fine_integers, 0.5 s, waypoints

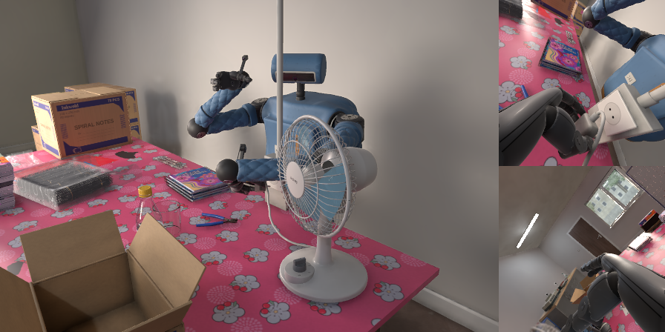R 422 -2 475, 29 96 2, 95 -29 9, 96, tips 17 -13 122, 29 106 124, 6 107 125, -18 107 121. L 454 164 130, -86 17 -48, -2 93 37, 35, tips 16 -20 123, 26 -72 124, 6 -71 124, -14 -43 57. Camera 1245 1124 656, -58 -74 -34, -78 62 -3
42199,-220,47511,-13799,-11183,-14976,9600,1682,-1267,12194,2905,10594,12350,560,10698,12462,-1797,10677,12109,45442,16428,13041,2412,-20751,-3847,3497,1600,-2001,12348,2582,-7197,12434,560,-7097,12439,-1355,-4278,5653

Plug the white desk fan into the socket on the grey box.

42192,-173,47504,-13784,-11186,-14987,9600,1682,-1267,12194,2905,10594,12350,560,10697,12462,-1797,10676,12109,41837,14711,12898,-1148,-17796,-205,2016,2037,-5441,11195,2384,-5322,11933,560,-5321,11819,-1344,-4282,5644
